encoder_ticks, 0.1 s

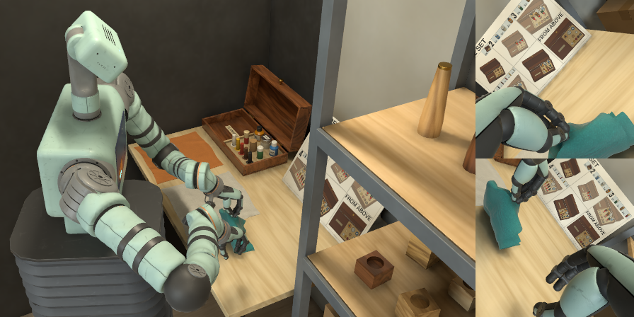R joints 63 60 -85 132 46 -67 87, 366 -107 142, 0 0 -100, 82 57 0, 26, tips 13 20 104, 18 59 105, 3 59 105. L joints 26 17 -50 120 46 -145 132, 379 75 120, 3 1 -100, -92 -39 -3, 0, tips 15 -39 103, 21 -43 104, 5 -41 105. Torso joints 298. Base. Camera 313 -1149 1218, 5 81 -59, 100 -6 0
2763,2734,1083,3554,2571,1282,3037,26,13,20,104,18,59,105,3,59,105,2341,2236,1476,3409,2567,396,3552,0,15,-39,103,21,-43,104,5,-41,105,298,0,0,2048

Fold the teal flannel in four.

2761,2733,1082,3553,2570,1283,3036,26,13,20,104,18,59,105,3,59,105,2351,2226,1517,3423,2590,356,3541,0,16,-61,91,17,-31,98,4,-32,100,299,0,0,2048
